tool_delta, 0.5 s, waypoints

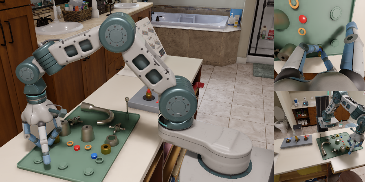R -315 550 758, 0 100 0, -94 0 -35, 9, tips 0 -14 157, 108 0 151, 0 14 157, -108 0 151. Base. Camera 589, 0 43 90, 100 1 0

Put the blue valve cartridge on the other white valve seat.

R460426457500500503491t500507496i490500505m500489495r508500504 B500500500
